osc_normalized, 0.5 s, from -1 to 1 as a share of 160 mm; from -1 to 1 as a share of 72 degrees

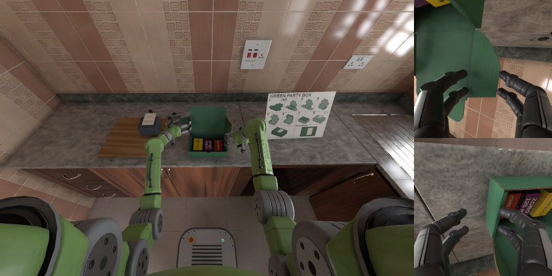R 592 -153 965, 34 23 -91, -8 97 22, 56, tips 18 -36 147, 18 36 146, -18 36 147, -18 -36 146. L 684 135 1051, 87 -44 -23, 42 90 -12, 56, tips 18 36 147, 18 -36 146, -18 -35 146, -18 36 147. Base. Head 0 52. Camera 105 1 1633, 62 0 -79, 0 -100 0

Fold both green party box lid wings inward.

[0.000, 0.002, 0.001, 0.000, 0.000, 0.000, 0.35, 0.000, 0.000, 0.000, 0.000, 0.000, 0.000, 0.000, 0.000, 0.000, 0.000, 0.000, 0.000, -0.067, -0.105, -0.028, 0.057, 0.009, 0.213, 0.15, 0.000, -0.008, -0.002, 0.000, 0.027, -0.003, 0.000, 0.028, -0.003, 0.000, -0.032, -0.004, 0.000, 0.000, 0.000, 0.000, 0.000]
